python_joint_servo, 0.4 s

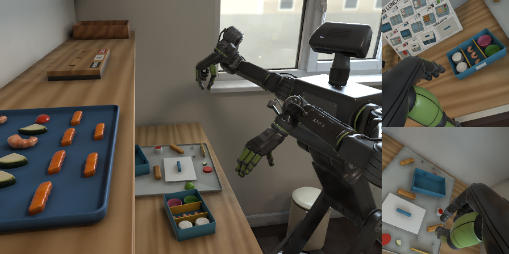R joints 121 71 -76 121 85 -111 69, 379 -333 375, 0 1 -100, 90 -43 0, 2, tips 15 35 124, 16 59 126, 7 44 74, -10 41 66, -21 39 59. L joints 94 39 -79 130 65 -90 85, 411 69 222, -1 -9 -100, -99 10 1, 96, tips 15 12 123, 21 -106 124, 4 -106 125, -13 -107 122, -28 -104 102. Torso joints 451. Base. Camera 976 778 740, -40 -83 -40, -90 43 0
right.servo_j([2.117, 1.239, -1.327, 2.117, 1.487, -1.938, 1.204])
right.gripper.move(0.002)
right.move_thumb(0.015, 0.035, 0.124)
right.move_index(0.016, 0.059, 0.126)
right.move_middle(0.007, 0.044, 0.074)
right.move_ring(-0.010, 0.041, 0.066)
right.move_little(-0.021, 0.039, 0.059)
left.servo_j([1.641, 0.676, -1.382, 2.260, 1.129, -1.575, 1.482])
left.gripper.move(0.096)
left.move_thumb(0.015, 0.012, 0.123)
left.move_index(0.021, -0.106, 0.124)
left.move_middle(0.004, -0.106, 0.125)
left.move_ring(-0.013, -0.107, 0.122)
left.move_little(-0.028, -0.104, 0.102)
torso.move(0.451)
base.move(0.000, 0.000, 0.000)

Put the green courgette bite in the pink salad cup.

right.servo_j([2.116, 1.240, -1.325, 2.118, 1.488, -1.939, 1.204])
right.move_thumb(0.015, 0.034, 0.125)
right.move_index(0.016, 0.059, 0.125)
right.move_middle(0.007, 0.043, 0.074)
left.servo_j([1.515, 0.464, -1.455, 2.111, 0.962, -1.431, 1.413])
